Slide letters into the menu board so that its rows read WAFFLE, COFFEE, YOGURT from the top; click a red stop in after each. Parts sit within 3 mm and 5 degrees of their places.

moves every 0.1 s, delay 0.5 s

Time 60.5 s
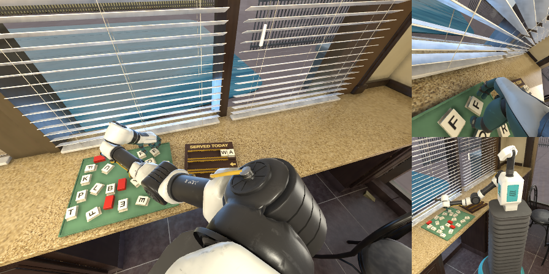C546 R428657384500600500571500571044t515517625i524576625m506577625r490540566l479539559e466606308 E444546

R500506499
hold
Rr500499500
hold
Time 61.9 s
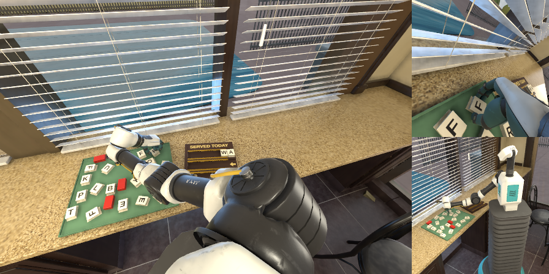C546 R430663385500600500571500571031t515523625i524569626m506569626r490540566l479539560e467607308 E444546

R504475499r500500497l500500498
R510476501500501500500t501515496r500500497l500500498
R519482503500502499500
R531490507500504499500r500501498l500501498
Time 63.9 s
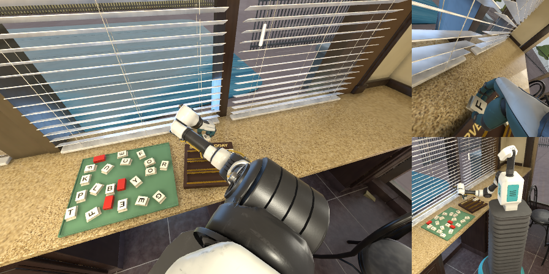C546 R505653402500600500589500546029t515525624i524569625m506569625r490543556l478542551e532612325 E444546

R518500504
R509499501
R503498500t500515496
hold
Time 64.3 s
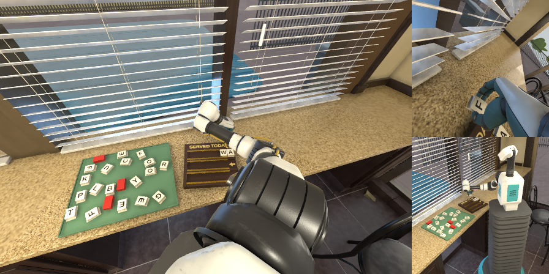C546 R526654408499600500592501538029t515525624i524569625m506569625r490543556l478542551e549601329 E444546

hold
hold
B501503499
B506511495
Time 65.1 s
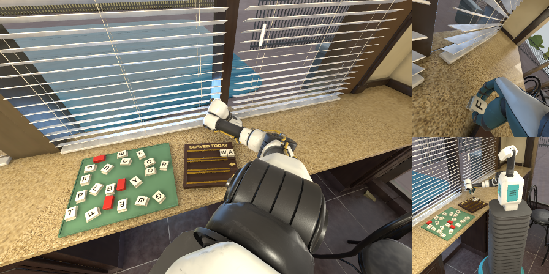C546 R533654409499600500593501536029t514526624i524569625m506570625r490543556l478542551e552597330 E444546

B531556474
B531557474
B531555474
B528550476
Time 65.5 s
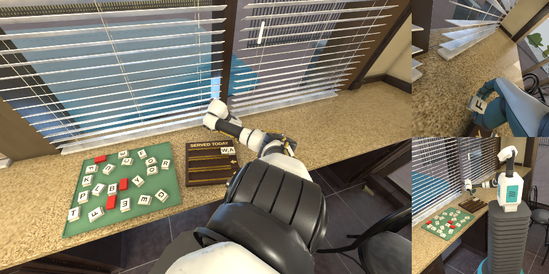C546 R532654408499600500593501536029t514526624i524569625m506570625r490543556l478542551e548597327 E444546

B525544479
B520535484
B513524489
B506512494
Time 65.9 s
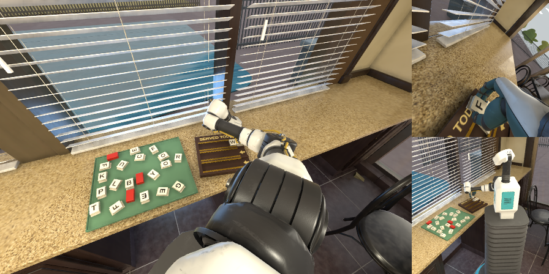C546 R534654409499600500593501536029t514526624i524569625m506570625r490543556l478542551e551597328 E444546

hold
hold
hold
hold
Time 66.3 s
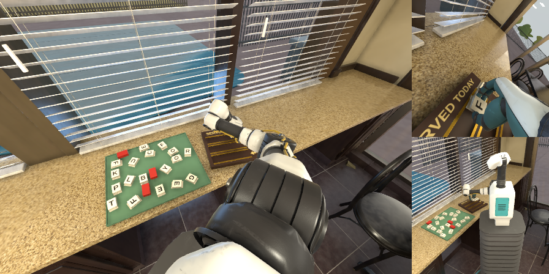C546 R535654410500600500593500536029t514526624i524569625m506570625r490543556l478542551e553598330 E444546

hold
hold
hold
hold
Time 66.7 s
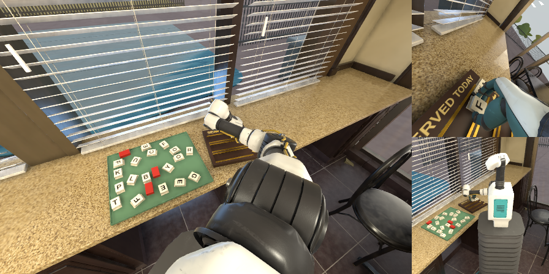C546 R534655410499600500593501536029t514526624i524569625m506570625r490543556l478542551e552597330 E444546

R502498500
R505496500
R513495503500502500500t502515497m500492497
R524495505500503500500
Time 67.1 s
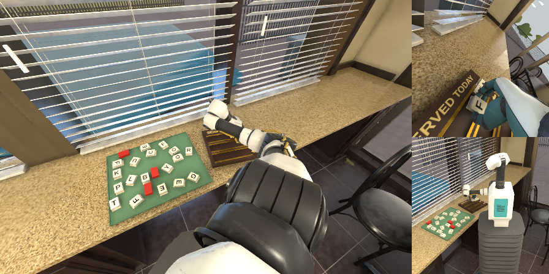C546 R533654409499600500593501536029t514526624i524569625m506570625r490543556l478542551e552597330 E444546

R535496509500504500500
R543497511500505499500
R548499513500506499500
R548501512500505500500
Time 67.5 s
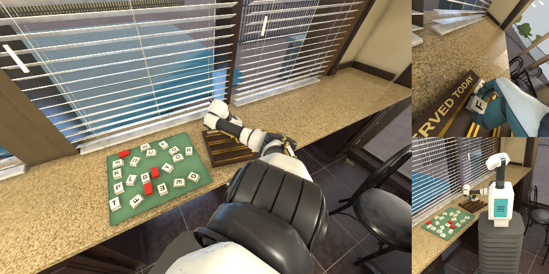C546 R535654409499600500593501536029t514526624i524569625m506570625r490543556l478542551e554595330 E444546

R544503511501505500500
R538503509501504499500
R526503505500503499500
R515501502500502499500
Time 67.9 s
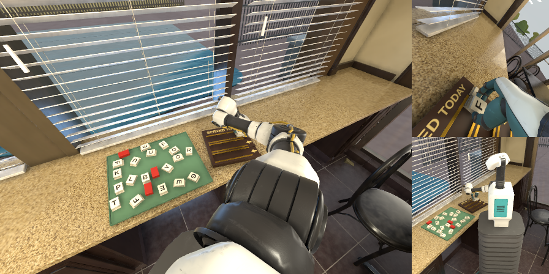C546 R549653414500600499595500530029t515525624i524569625m506569625r490543556l478542551e558587332 E444546

R506499500
hold
hold
hold
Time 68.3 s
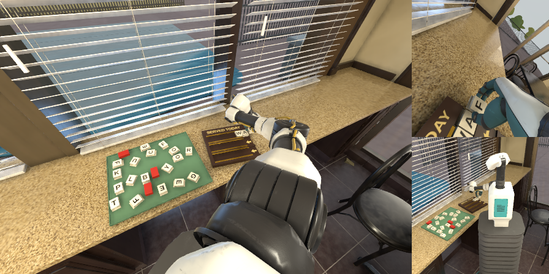C546 R565655418500600500597500524029t515525624i524569625m506569625r490543556l478542551e557587333 E444546

hold
R499497497
R498497496
hold
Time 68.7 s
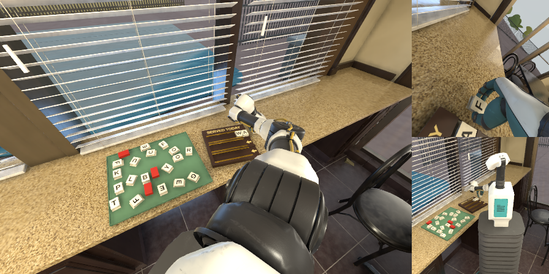C546 R568656419500600500597500523029t515525624i524569625m506569625r490543556l478542551e556588333 E444546

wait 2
R499498498
R499499498501500500500
R499501497
R498502497
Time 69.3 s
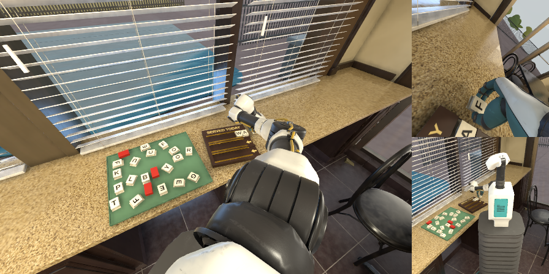C546 R568656418500600500597500523029t515525624i523569625m506569625r490543556l478542551e557588333 E444546

R494501496
R489500495
R484498494
R480498493
R478497493
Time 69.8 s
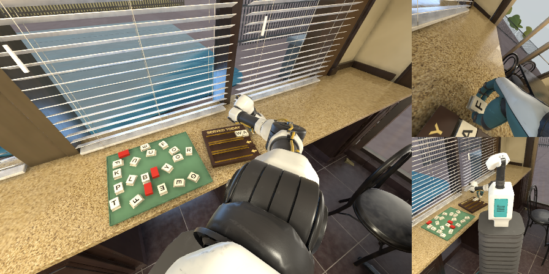C546 R568657418500600500597500523029t515525624i524569625m506569625r490543556l478542551e556589333 E444546

R476498493
R478498493
R481498494
R487498495
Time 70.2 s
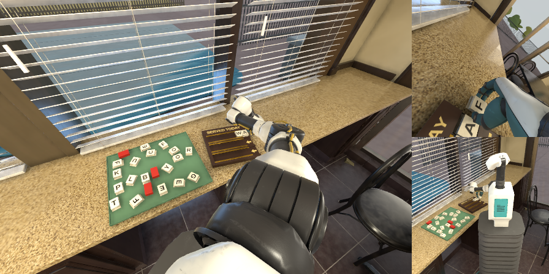C546 R563658417500600501597500523029t515525624i524569625m506569625r490543556l478542551e556590332 E444546

R493498497
R502498499
R508498500
R512497501t500516496i499493499
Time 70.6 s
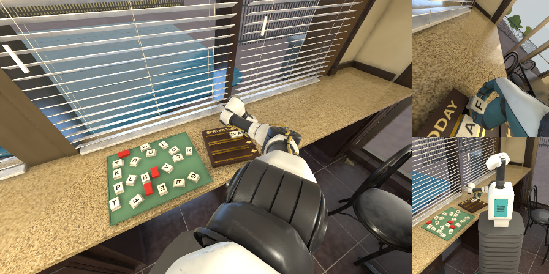C546 R555657415500600501597500523029t515525624i524569625m506569625r490543556l478542551e554593332 E444546

R510497501
R506497500
hold
hold
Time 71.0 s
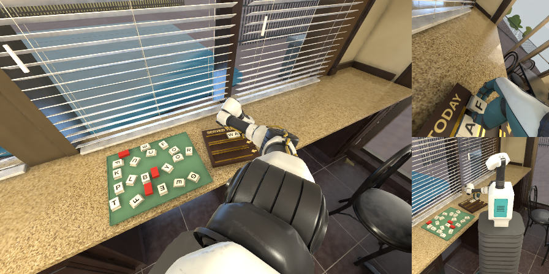C546 R553658415500600500597500523029t515525624i524569625m506569625r490543556l478542551e554593332 E444546

hold
R500498498501500499500
R500498498502500499500
R500499498
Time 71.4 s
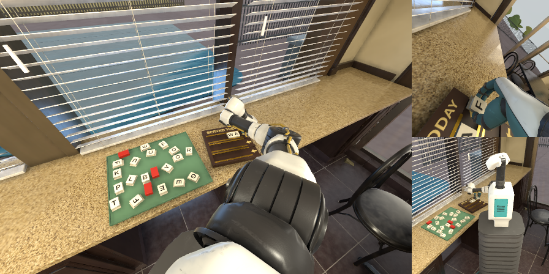C546 R556657416500600500597500523029t514525624i523569625m506569625r490543556l478542551e554592332 E444546

R499499499502500500500
R499501499
R499503499
R500503498
R499502498
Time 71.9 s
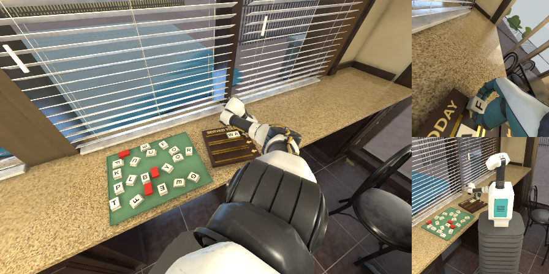C546 R557658416501600502597499523029t514525624i523569625m506569625r490543556l478542551e555592331 E444546

R500500498
hold
hold
Rt502516496
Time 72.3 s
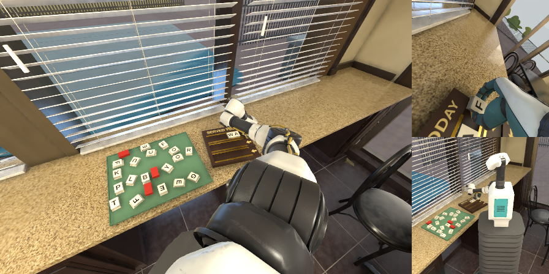C546 R557659416501600503597498523029t514525624i523569625m506569625r490543556l478542551e554594331 E444546

hold
hold
hold
R500498499
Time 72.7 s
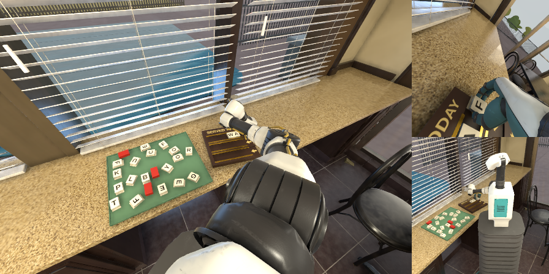C546 R557660416501600503597499523029t514525624i523569625m506569625r490543556l478542551e554594331 E444546

hold
R500498499
hold
hold
hold
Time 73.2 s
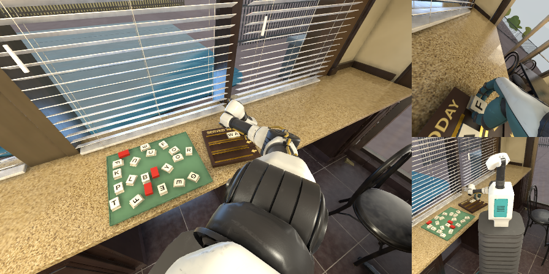C546 R557660416501600503597498523029t515525624i523569625m506569625r490543556l478542551e554594331 E444546

Rt501508498i500496499m500496499
R499497498t501500500i500499500m500499500
Rt500498500i500502500m500502500
Rt500496500i500505500m500504500
Rt500494500i500506500m500507500r500499502l500499501
Rt500495500m500504500r500497503l501497503
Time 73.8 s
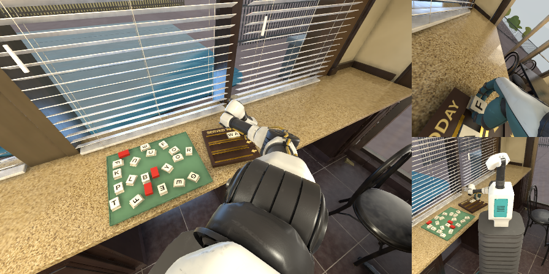C546 R557660416501600503597498523029t515525624i523569625m506569625r490543556l478542551e554594331 E444546

Rr500498506l500499504
Rr500499504l500500505
R499497499r500500503l501499505
R498496498r500500502
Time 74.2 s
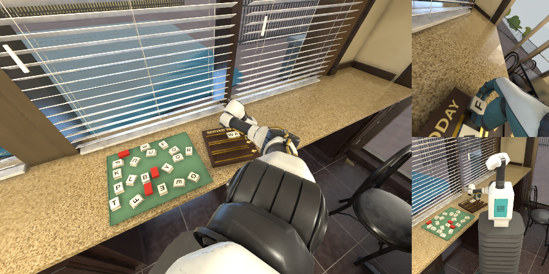C546 R557660416501600503597498523038t515520624i523574626m506574625r490542556l478542551e554594331 E444546

R494496497r500500502l501499503
R489497496t500501500r500500502
R483498495r500500502
R478498493r500500502
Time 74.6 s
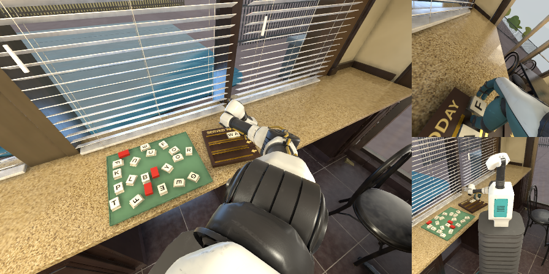C546 R557660416501600503597498523043t515518624i523576626m506576625r490540562l478540557e554594331 E444546

R475498492
R475498492
R476498493
R480498494
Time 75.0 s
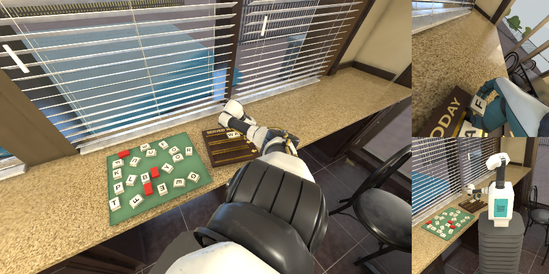C546 R553659416501600503597498523043t515518624i523576626m506576625r490540565l479539559e553595331 E444546

R485495495
R492488497
R495483498
R494481498
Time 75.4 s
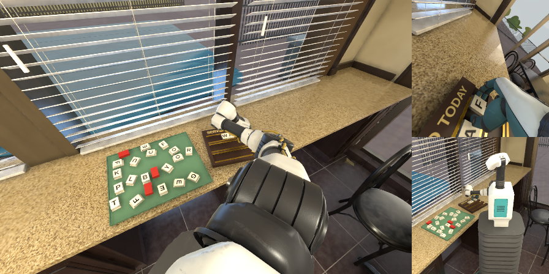C546 R544659413501600503597498523042t515518624i523576626m506576625r490540566l479539560e549599330 E444546

R486485496500498500500
R474491494500496500500
R461497492500494500500
R449499490499493500500
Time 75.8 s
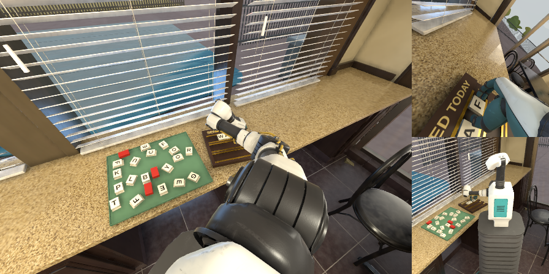C546 R540656412501600503597498523042t515518624i523576626m506576625r490540566l479539560e548599330 E444546

R438499489499492500500
R430499487500491500500
R424499486500489500500
R420499485499488500500
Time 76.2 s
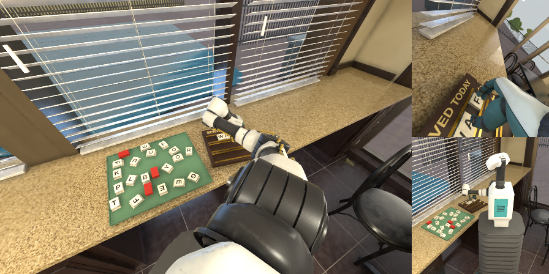C546 R531653411501600503596498527042t515518624i523576626m506576625r490540566l479539560e545602330 E444546

R418499485499488500500
R416499485500488500500
R418499485500489500500
R420499486500489500500
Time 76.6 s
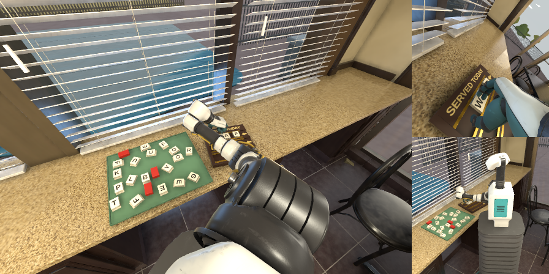C546 R506653407500600503592499538042t515518624i523576626m506576625r490540566l479539560e524613326 E444546

R426500486499490500500
R433502487500490500500
R443503489500492500500
R453505491500493501500
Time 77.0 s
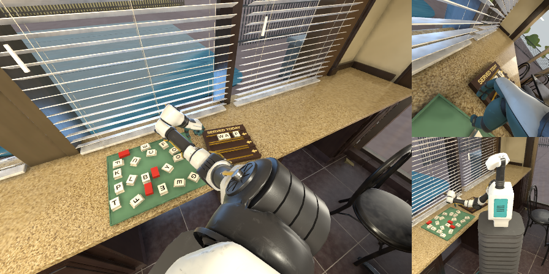C546 R474653402500600501585499553042t515518624i523576626m506576625r490540566l479539560e497615321 E444546

R466504493500495501500
R479504494500497501500
R490501497
R497500498500499500500
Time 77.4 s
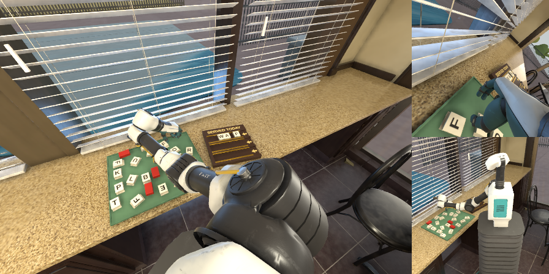C546 R447654398501600500577499563042t515518624i523576626m506576625r490540566l479539560e476607317 E444546

hold
hold
hold
hold
